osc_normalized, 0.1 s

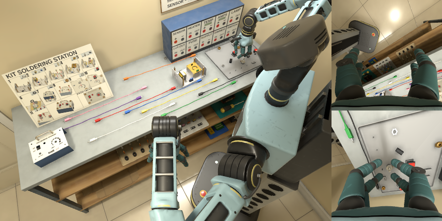R 243 -509 100, 0 0 -100, 70 -72 0, 18, tips 19 -17 131, 19 17 131, -19 17 131, -19 -17 131. L 298 244 216, 0 0 -100, 94 35 0, 112, tips 19 66 131, 19 -66 131, -19 -66 131, -19 66 131. Base. Camera 137 479 963, 29 -46 -84, -88 -47 -5

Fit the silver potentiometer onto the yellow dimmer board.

[-0.045, -0.037, 0.001, -0.004, 0.002, -0.180, 0.68, 0.000, 0.000, 0.000, 0.000, 0.000, 0.000, 0.000, 0.000, 0.000, 0.000, 0.000, 0.000, 0.000, 0.000, 0.000, 0.000, 0.000, 0.000, -1.00, 0.000, 0.000, 0.000, 0.000, 0.000, 0.000, 0.000, 0.000, 0.000, 0.000, 0.000, 0.000, 0.000, 0.000, 0.000]
